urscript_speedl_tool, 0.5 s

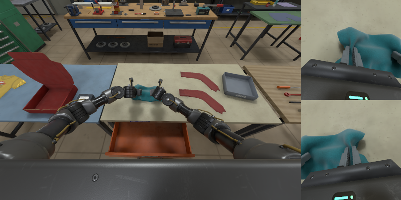R 50 663 541, -2 74 67, 100 1 2, 11. L -108 663 552, 13 75 65, 98 -1 -18, 12. Base. Head 0 55. Camera 1563, 0 82 57, 100 0 0

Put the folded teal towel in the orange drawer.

speedl(in_tool([-0.104, -0.004, -0.176, 0.08, -0.09, -0.10]), a=5) # right
rq_move(242) # right
speedl(in_tool([-0.109, 0.036, -0.182, 0.18, 0.07, -0.16]), a=5) # left
rq_move(240) # left
set_base([0.000, 0.000, 0.000])
set_head([0.00, 0.00])
